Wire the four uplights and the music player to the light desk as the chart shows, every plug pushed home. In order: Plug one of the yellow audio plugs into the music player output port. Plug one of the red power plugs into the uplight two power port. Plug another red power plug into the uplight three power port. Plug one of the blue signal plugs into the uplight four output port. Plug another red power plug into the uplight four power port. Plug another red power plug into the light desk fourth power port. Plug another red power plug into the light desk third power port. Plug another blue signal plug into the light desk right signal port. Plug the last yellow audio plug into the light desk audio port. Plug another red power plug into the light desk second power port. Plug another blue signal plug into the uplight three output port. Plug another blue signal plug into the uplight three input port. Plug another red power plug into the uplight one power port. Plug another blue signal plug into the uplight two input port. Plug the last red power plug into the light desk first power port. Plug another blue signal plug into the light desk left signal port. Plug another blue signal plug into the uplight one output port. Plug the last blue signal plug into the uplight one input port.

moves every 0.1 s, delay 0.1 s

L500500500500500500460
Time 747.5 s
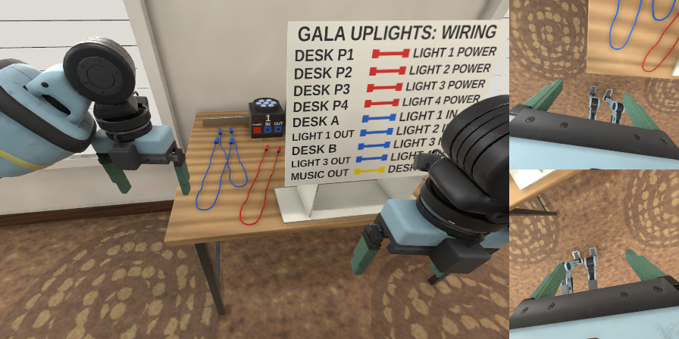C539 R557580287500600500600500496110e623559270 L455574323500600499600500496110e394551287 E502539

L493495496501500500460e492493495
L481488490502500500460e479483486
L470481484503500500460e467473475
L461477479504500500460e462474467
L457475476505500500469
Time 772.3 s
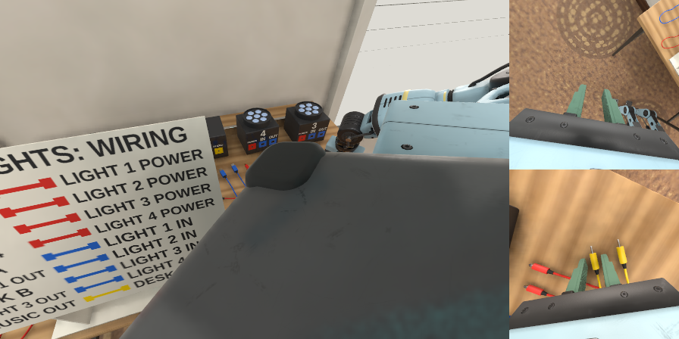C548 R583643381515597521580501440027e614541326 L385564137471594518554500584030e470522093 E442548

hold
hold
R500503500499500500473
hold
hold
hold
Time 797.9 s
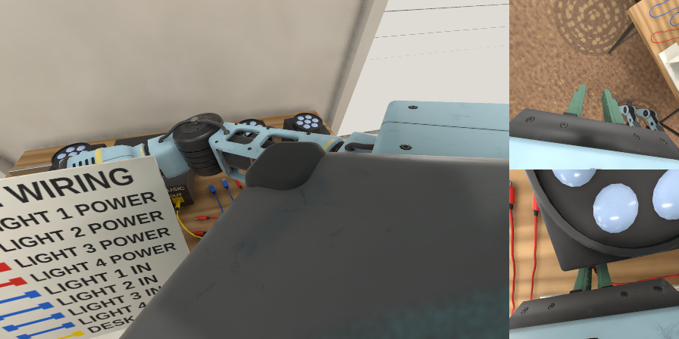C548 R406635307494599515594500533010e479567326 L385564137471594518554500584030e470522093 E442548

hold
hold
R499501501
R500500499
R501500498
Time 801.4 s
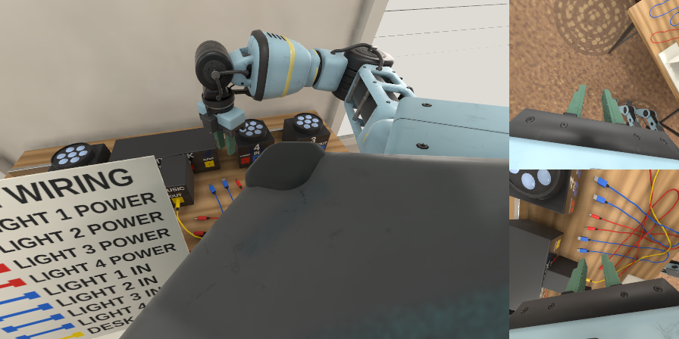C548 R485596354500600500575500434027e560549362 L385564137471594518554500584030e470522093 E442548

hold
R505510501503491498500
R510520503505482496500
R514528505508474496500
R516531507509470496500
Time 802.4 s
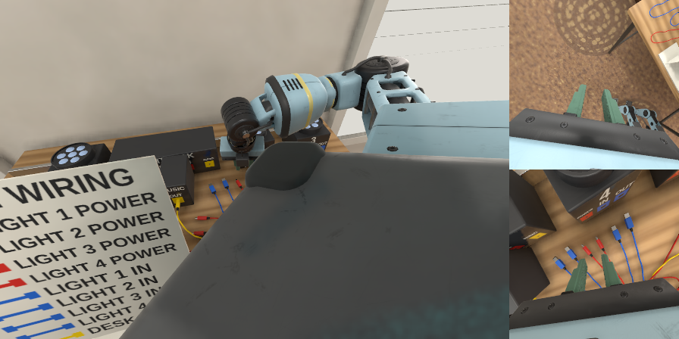C548 R498622358497596528599500513027e572553358 L385564137471594518554500584030e470522093 E442548

R510520504506481502500
R506511502503489501500
hold
hold
hold
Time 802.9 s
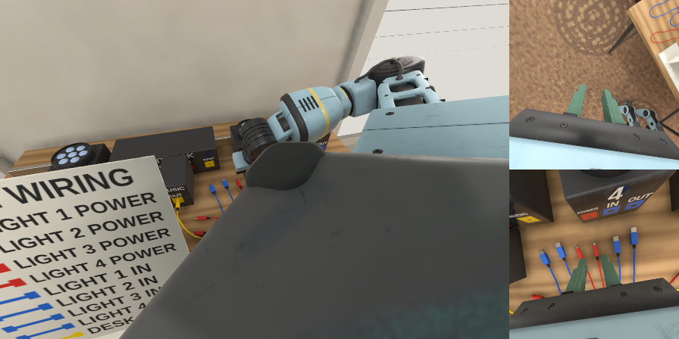C548 R501627359490594532595500531027e577552356 L385564137471594518554500584030e470522093 E442548

hold
R499511504
R499523507
R499531508
R499530507501500501500e491505503
R500525504e493505502
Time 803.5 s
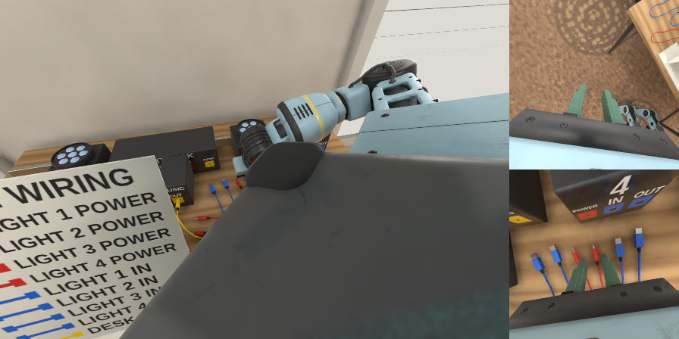C548 R501637362490594532595499531027e574555357 L385564137471594518554500584030e470522093 E442548

R500517502e495505501
R500510500
hold
R500503500499500500473
hold
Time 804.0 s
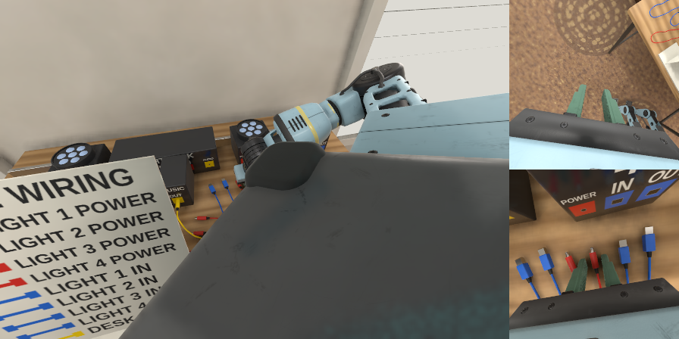C548 R500643363489594533595500531027e572557358 L385564137471594518553500584030e470522093 E442548

hold
hold
hold
hold
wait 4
R502490500
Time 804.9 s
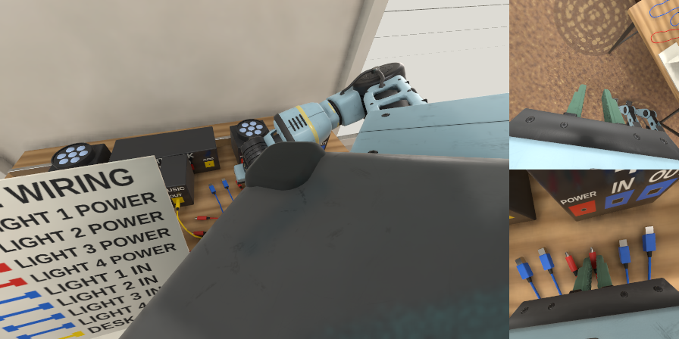C548 R500643363489594533595500531011e572557358 L385564137471594518554500584030e470522093 E442548

R505477501
R512465504
R521461507500501500500
R528460510
R533463513500502499500
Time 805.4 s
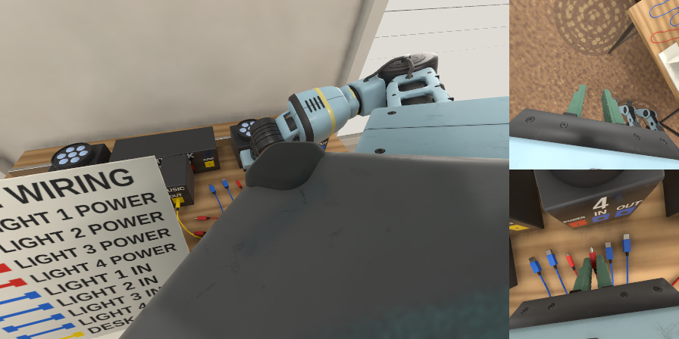C548 R509626365489594533595501530011e586548352 L385564137471594518554500584030e470522093 E442548

R539472516
R544481517500502499500e540483470
R547490518e537485468
R548497519500502500500e532486468
R549501520e527485469
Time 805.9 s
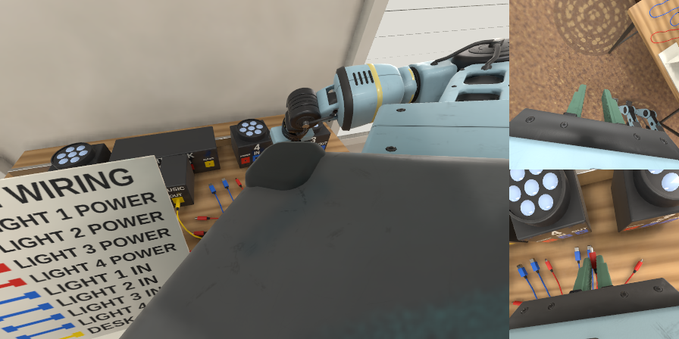C548 R529616373490594533596500527011e602540340 L385564137471594518554500584030e470522093 E442548

R548502518500502499500e522487472
R538501515
R528502511
R515501506
R505500502
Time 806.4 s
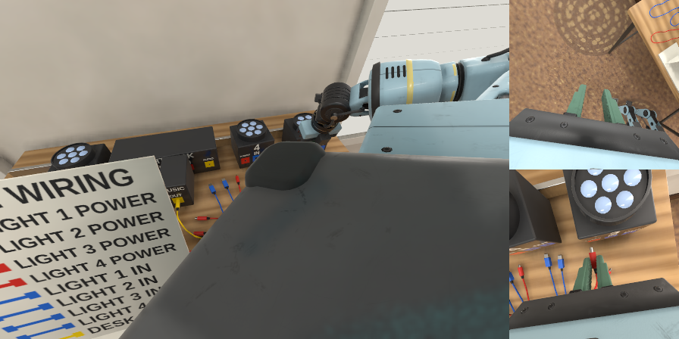C548 R550617380491594534597500525011e613534326 L385564137471594518554500584030e470522093 E442548

hold
hold
hold
R499511500
R499522500499501501500
R499530502e492510512
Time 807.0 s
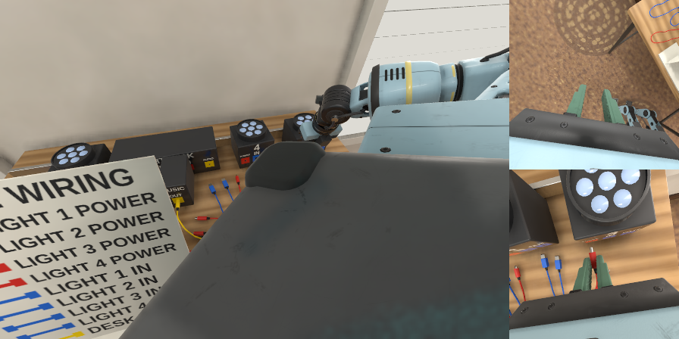C548 R550622381491594533597500525011e612534328 L385564137471594518554500584030e470522093 E442548

R498533503e491512514
R497528505e490510514
R498521506e491507512
R499511506
R498503506
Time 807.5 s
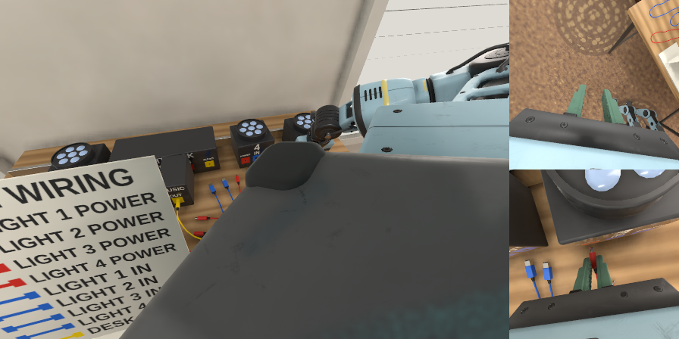C548 R549634383491594533597501524011e608539334 L385564137471594518553500584030e470522093 E442548

R498500505
R498500505
R499500504
hold
hold
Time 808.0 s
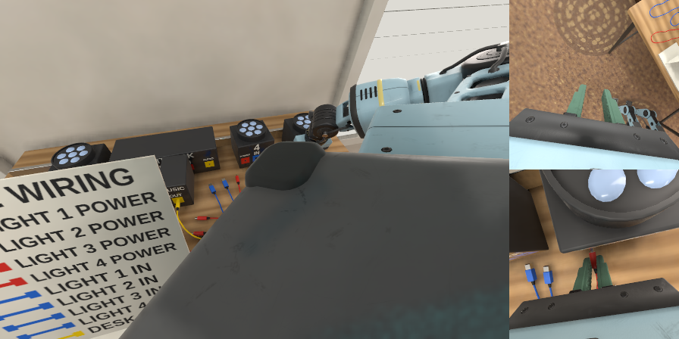C548 R548634385491594533597501524011e606539336 L385564137471594518554500584030e470522093 E442548

hold
R498501505
R497500507
R497500509
R497501510
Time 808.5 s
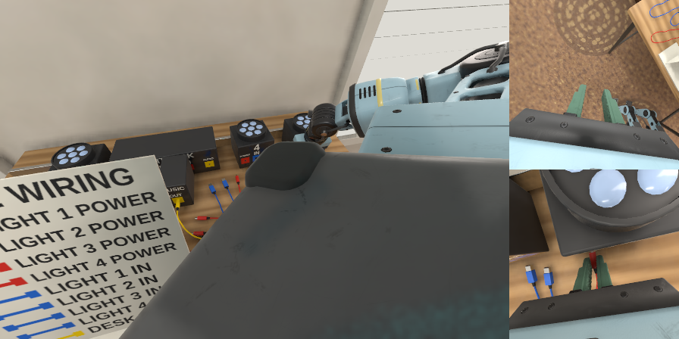C548 R548634386492594532597500524011e606540337 L385564137471594518554500584030e470522094 E442548

R497501509
hold
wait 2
R499501502
R500501498
hold
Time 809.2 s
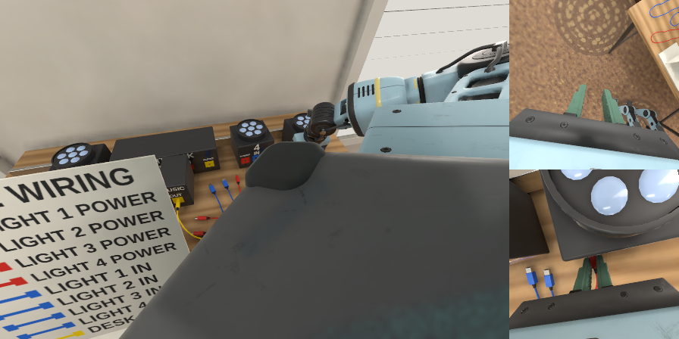C548 R548634387491594533597500524011e606539336 L385564137471594518554500584030e470522093 E442548

R500500498
hold
hold
R500500499500500500514
R499500499500500500512
hold
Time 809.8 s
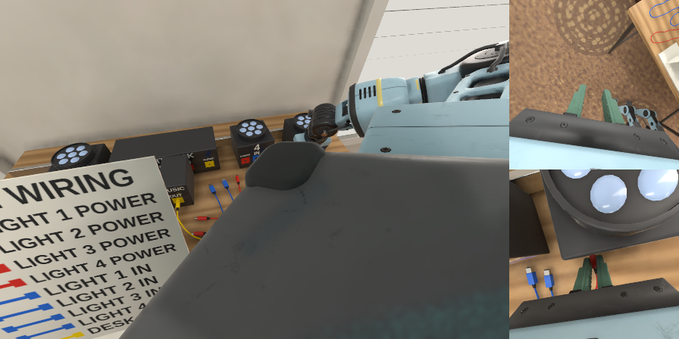C548 R548634386491594533597501524019e606539336 L385564137471594518554500584030e470522093 E442548

R500498500
R501488498
R502476495
R503464493e514492482
R503457493e516491479
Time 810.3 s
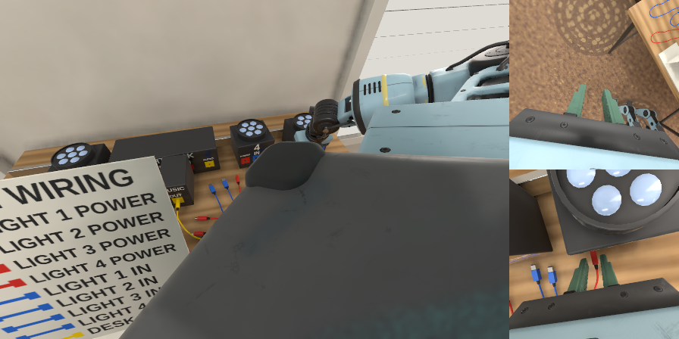C548 R548627385491594533597500524023e610537331 L385564137471594518554500584030e470522093 E442548

R502453493e513490480
R502451493499500500500e512490481
R502451493e510492482
R502453494e508493485
R502462495e505495489
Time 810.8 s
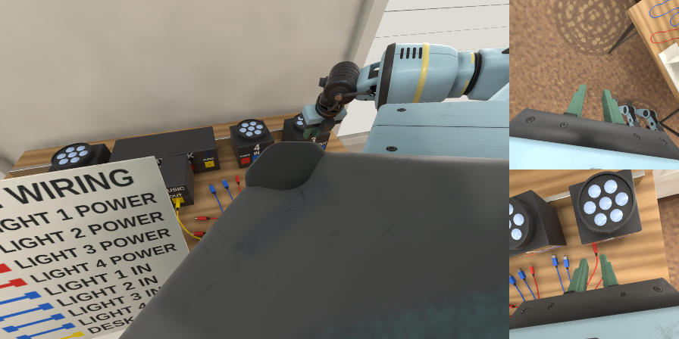C548 R550601381491594533597501524023e616532321 L385564137471594518554500584030e470522093 E442548

R501473497e504497493
R500486498
hold
hold
hold
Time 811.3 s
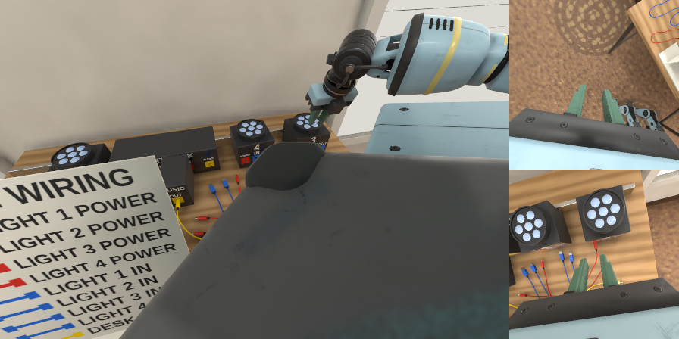C548 R550591380491594533597501524023e617531319 L385564137471594518553500584030e470522093 E442548

hold
R496501499
R488501495499500500500
R477502490498500500500e491506517
R466503486498500499500e485510526
R459503481e480511531
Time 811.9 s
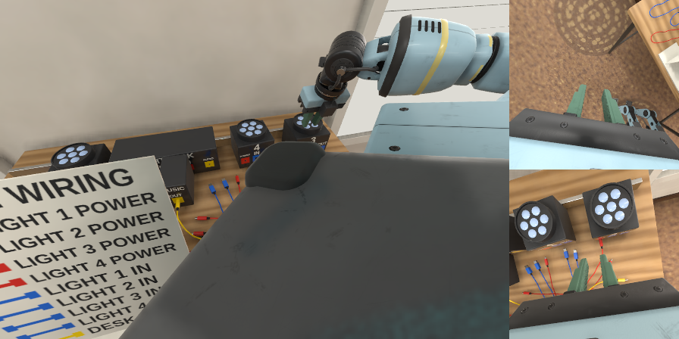C548 R543592377491595531597501524023e615532323 L385564137471594518554500584030e470522093 E442548

R457502477499501499500e476512533
R457499475e472513534
R461499474501501500500e472512531
R468497477503501501500e473510525
R475498481502501501500
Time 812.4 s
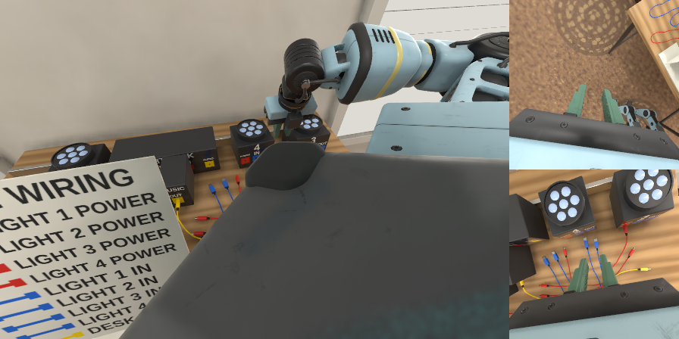C548 R519592363493595532597500523023e599540343 L385564137471594518553500584030e470522093 E442548

R483497487502501501500
R491498492
hold
hold
R499514504500500500508
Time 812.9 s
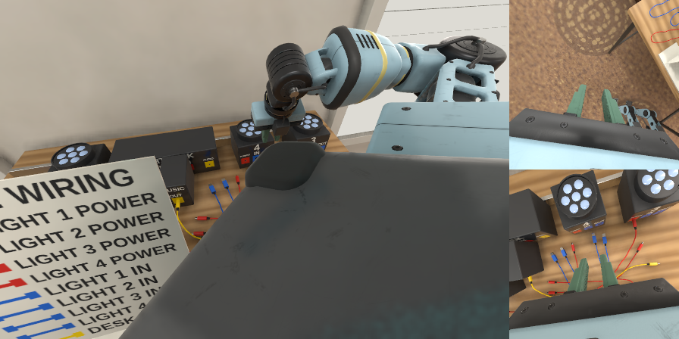C548 R515591359493594534598500522023e594541347 L385564137471594518554500584030e470522093 E442548

R497528508
R495540511
R494546513
R495550513
R495551513500499501500
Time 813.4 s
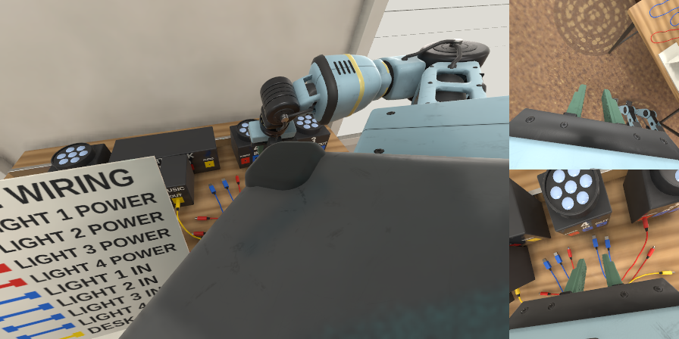C548 R513610365493594534598499522031e591543349 L385564137471594518554500584030e470522093 E442548

R495550514
R495549513
R495546511
R496542509
R498532505
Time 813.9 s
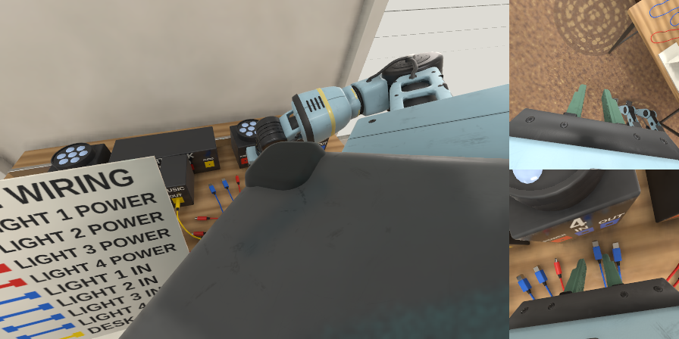C548 R510636372492594533597500522031e583550354 L385564137471594518554500584030e470522093 E442548

R499522502
R500514501
hold
hold
R500504501499500500469
hold
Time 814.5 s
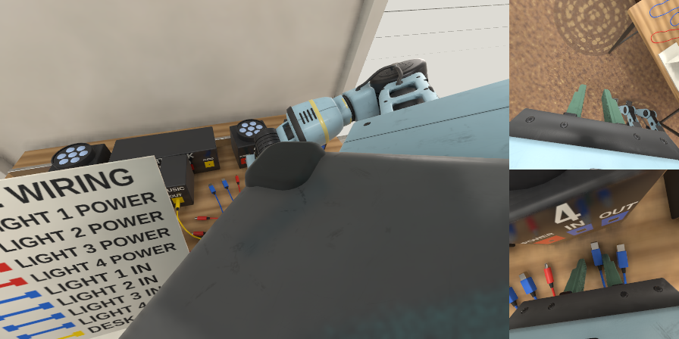C548 R510643373492594534597500523031e580554355 L385564137471594518553500584030e470522093 E442548

hold
hold
hold
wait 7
R499489500
R499473499500499500500
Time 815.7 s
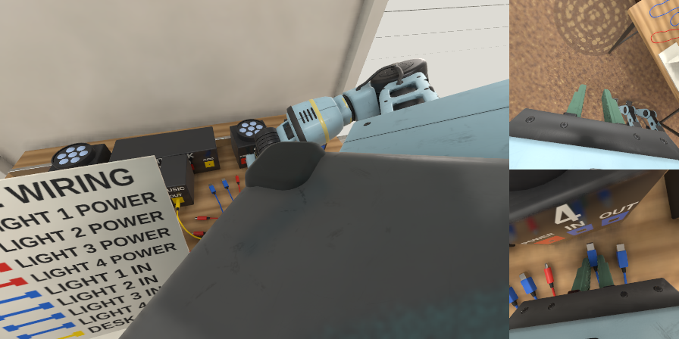C548 R510641372492594533597500523014e581553355 L385564137471594518554500584030e470522093 E442548

R498456498500496500500
R498449497500495500500
R498454497501495500500
R498466498501496500500
R499481499
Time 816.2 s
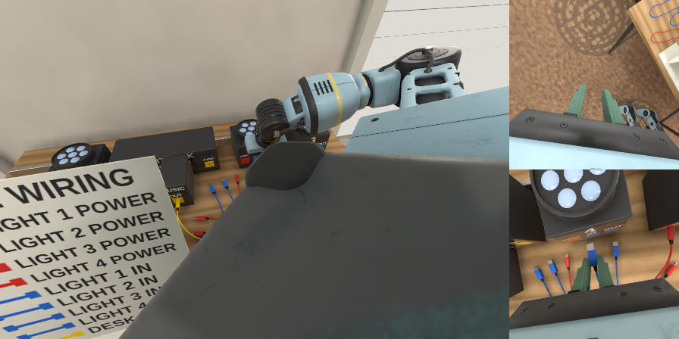C548 R509619371489594533595500530014e587546352 L385564137471594518553500584030e470522093 E442548

hold
R500499500
hold
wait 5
R499501500
hold
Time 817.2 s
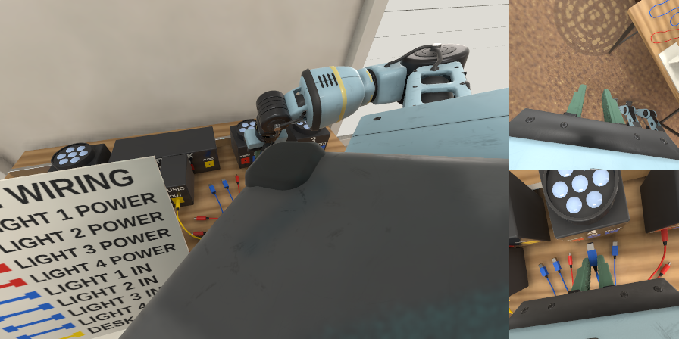C548 R509617371489594533595500530014e588545351 L385564137471594518554500584030e470522093 E442548

hold
hold
R501511501
R502522503
R502531506500499500500
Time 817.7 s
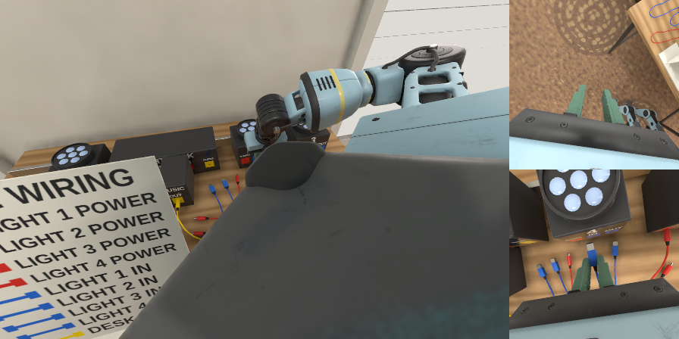C548 R509622371489594533595500530014e587546352 L385564137471594518554500584030e470522093 E442548

R501534507
R500529507
R499521507
R498511506
R498504505
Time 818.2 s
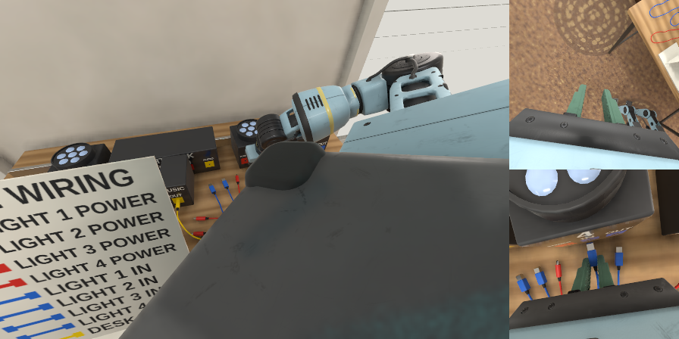C548 R509635375489594533595500531014e583551354 L385564137471594518554500584030e470522093 E442548

R498500506
R498500506
R498499505500500500500
hold
hold
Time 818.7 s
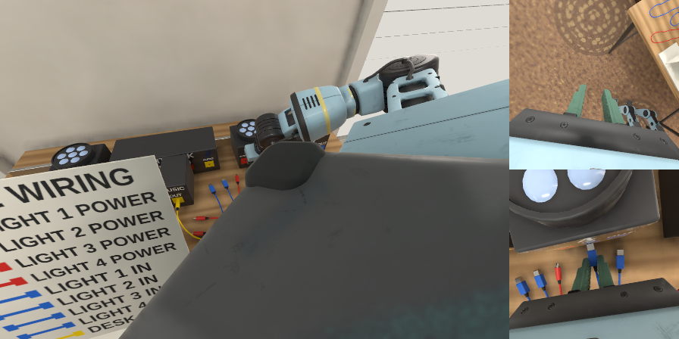C548 R508635377489594532595500531014e582551354 L385564137471594518554500584030e470522094 E442548

hold
R499500503
R499500502
hold
R499499502
R499498502
hold
R500498502
